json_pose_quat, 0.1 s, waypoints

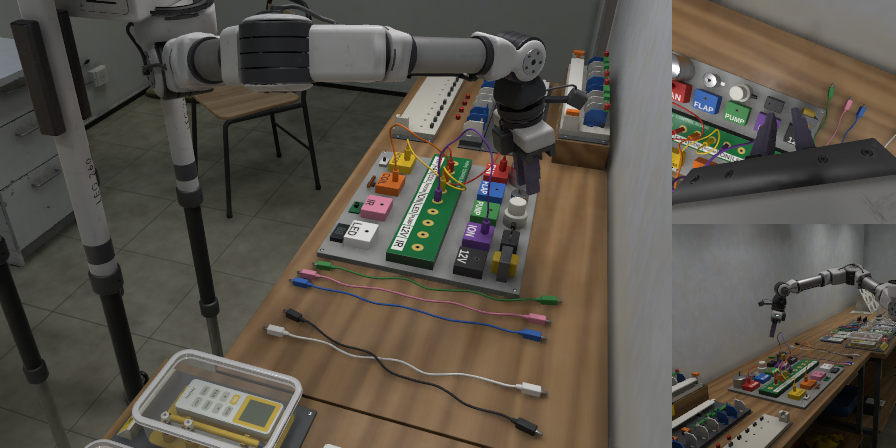R 832 46 164, 22 13 -97, 52 -86 0, 22. Base. Camera 799 -908 677, -25 80 -55, 95 30 0
{"arm": {"position": [0.832, 0.046, 0.164], "rotation": [0.035, -0.955, -0.265, -0.127], "gripper": 0.022}, "base": [0.000, 0.000, 0.000]}

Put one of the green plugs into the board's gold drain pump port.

{"arm": {"position": [0.844, -0.013, 0.153], "rotation": [0.045, -0.957, -0.166, -0.235]}}
